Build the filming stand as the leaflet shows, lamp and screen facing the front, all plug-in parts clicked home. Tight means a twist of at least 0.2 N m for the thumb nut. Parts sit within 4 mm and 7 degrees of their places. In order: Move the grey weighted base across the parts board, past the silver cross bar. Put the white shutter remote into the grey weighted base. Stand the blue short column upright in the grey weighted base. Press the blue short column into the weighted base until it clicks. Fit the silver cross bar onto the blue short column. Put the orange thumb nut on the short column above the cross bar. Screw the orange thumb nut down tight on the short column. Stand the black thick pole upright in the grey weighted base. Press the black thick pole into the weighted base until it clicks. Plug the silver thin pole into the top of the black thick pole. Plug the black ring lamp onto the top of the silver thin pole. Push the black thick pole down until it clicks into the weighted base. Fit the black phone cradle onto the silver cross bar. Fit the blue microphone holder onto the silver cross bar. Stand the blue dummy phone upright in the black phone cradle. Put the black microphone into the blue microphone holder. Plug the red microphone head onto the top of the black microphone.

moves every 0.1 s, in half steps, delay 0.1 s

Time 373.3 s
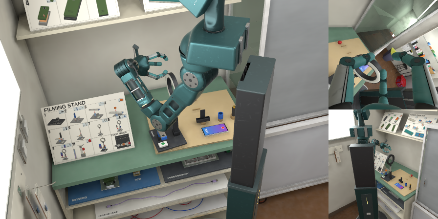C539 R479730609582535546556471422049t500468653i528516652m472516652e479752541

R496518517504490539500
R497518518504490539500
R498516520504490539500
R498518520503488537500
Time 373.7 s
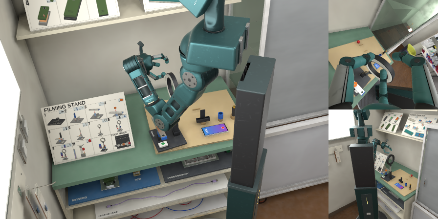C539 R478734613566554552567490426049t500468653i528516652m472516652e483753543

R500518518503488537500
R501518517503488537500
R503516516503488540500
R506516513500488540500
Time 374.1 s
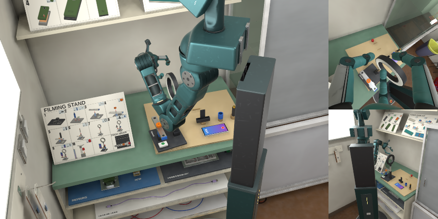C539 R477738617545568558572510432049t500468653i528516652m472516652e489755543

R508508509497490539500
R507498505494490536500
R507488499489490536500
R510482494485490534500
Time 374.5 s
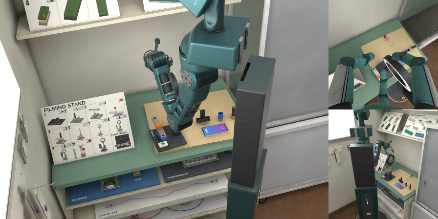C539 R478740619520578559572529437049t500468653i528516652m472516652e496757545

R515476487480490533500
R521474482476488531500
R532480476472486526500
R541490468471484522500
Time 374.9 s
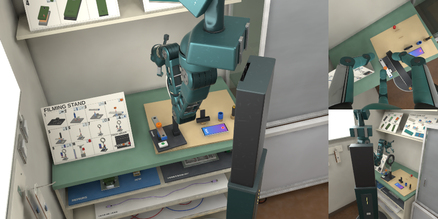C539 R480736616497587549569537438049t500468653i528516652m472516652e502754554

R544506462472484519500
R541516462472484516500
R529518470478488514500
R519514479485492510500
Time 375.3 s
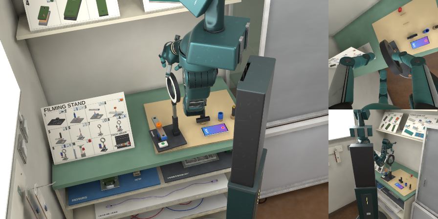C539 R488737609480593530571535438049t500468653i528516652m472516652e513752560

R508508491491496505500
R502504496
hold
hold
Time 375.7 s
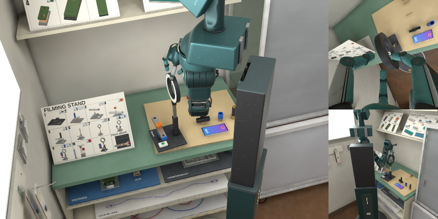C539 R490739606475594522571534438049t500468653i528516652m472516652e517752559

hold
R498504501
R497508503
R495516504
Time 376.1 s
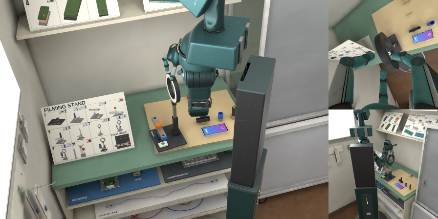C539 R490739606475594522571534439049t500468653i528516652m472516652e516752559

R494522505501500502500
R494524505
R494522505
R495518504
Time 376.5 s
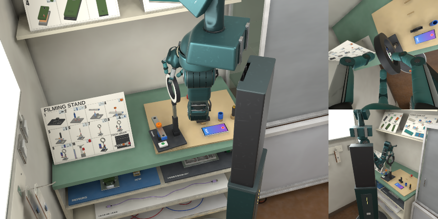C539 R489743607474594523571534439049t500468653i528516652m472516652e516755555

R497514503
hold
hold
hold
